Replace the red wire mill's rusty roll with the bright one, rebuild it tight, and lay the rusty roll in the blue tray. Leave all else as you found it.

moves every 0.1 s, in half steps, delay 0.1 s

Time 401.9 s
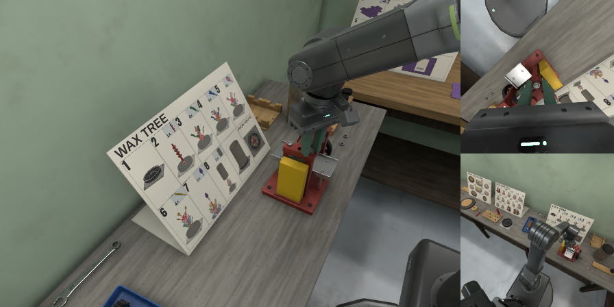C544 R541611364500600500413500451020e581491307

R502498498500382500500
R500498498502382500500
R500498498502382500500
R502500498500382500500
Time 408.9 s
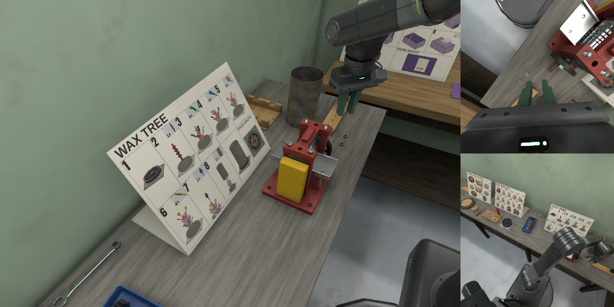C544 R576618408500600499408499461020e586503339

R545572556502430500500
R536572544502444500500
R526566531502460500500
R517568521502472500500
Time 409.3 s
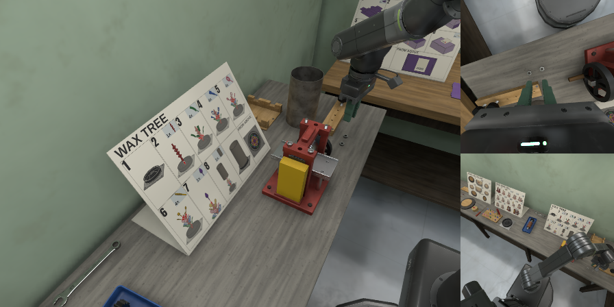C544 R585633420500600499435500424020e587513353

R515570515502478500500
R509558510500486500500
R504540504500494500500
R502518498
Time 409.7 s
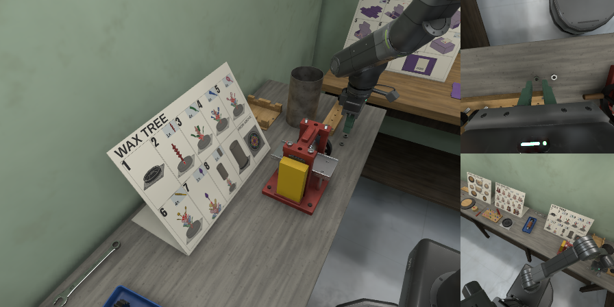C544 R588647423500600499446499416020e586520361

hold
R500498498
hold
R500498498
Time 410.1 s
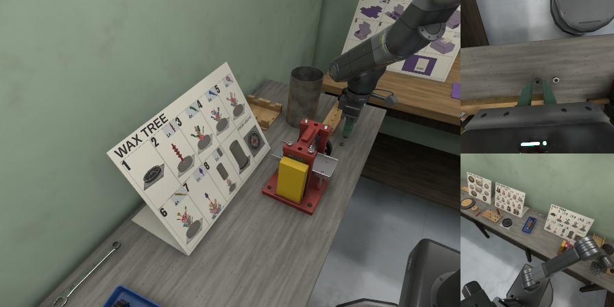C544 R588649423500600500447500416020e586521362

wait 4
R500498496
hold
hold
hold
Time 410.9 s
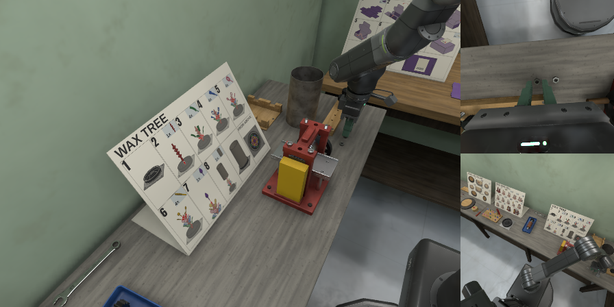C544 R588648423500600500446500416020e586520362

R500506498
R500516498
R500518498
R500514498
R502508498
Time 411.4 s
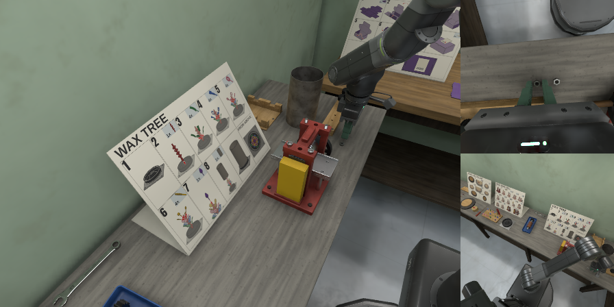C544 R587652423500600499446500416020e585522363

hold
hold
R500498498502500500486
hold
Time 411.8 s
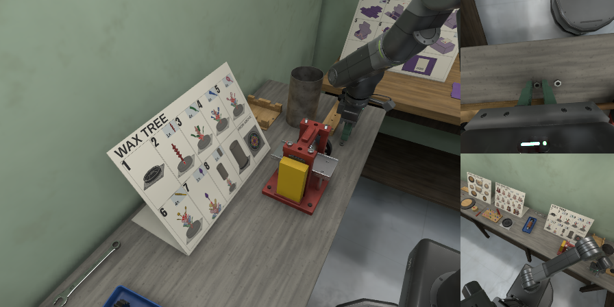C544 R588653423500600500446500416020e585523364

hold
hold
hold
hold
R498480496500498500500
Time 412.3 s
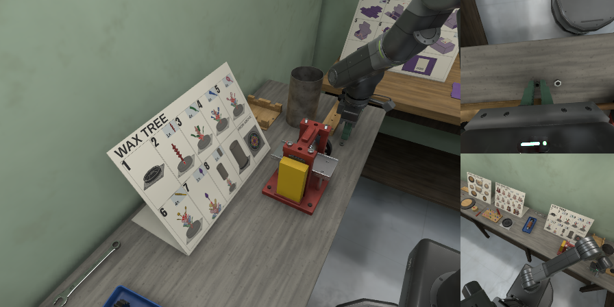C544 R588653423500600500446500416012e585523364

R494458492500494500500
R481432483500482500500
R467416476500468500500
R454410466500454500500
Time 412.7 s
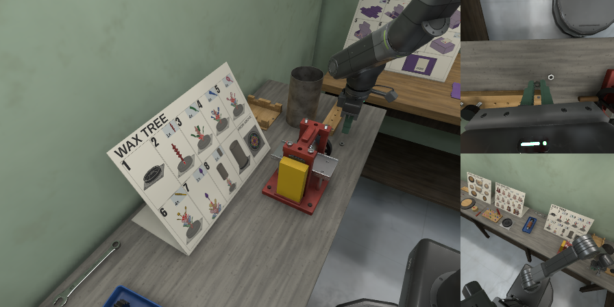C544 R584640421500600500458501409012e585515355

R444414457498444500500
R437418453498438500500
R433422451500434500500
R431426448500432500500
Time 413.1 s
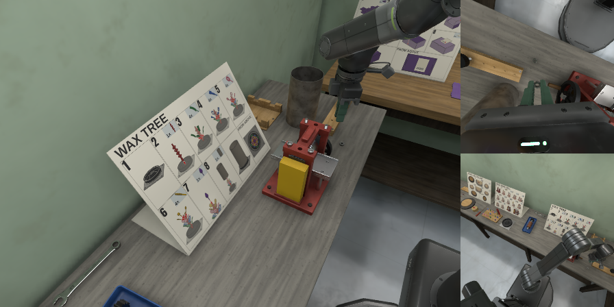C544 R570622411500600500502500400012e582504340

R427430446500430500500
R425436446498428500500
R425442446498426500500
R429454448500430502500
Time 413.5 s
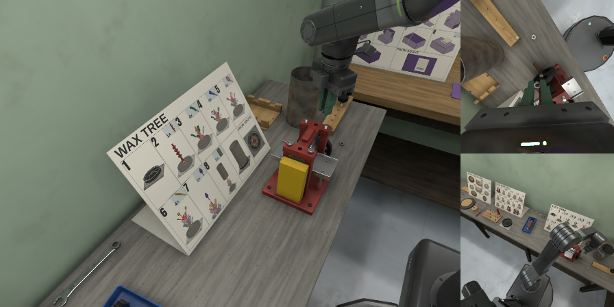C544 R554608400501600500553500415012e579498327

R437470453500438502500
R456492468500458500500
R477508481498478500500
R492510492498490502500
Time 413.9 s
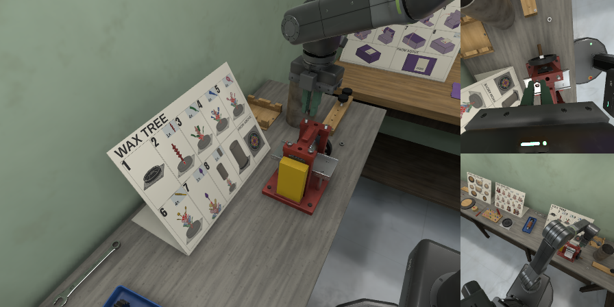C544 R545606393501600500578500437012e577497322

hold
hold
hold
R502502498
R502506498
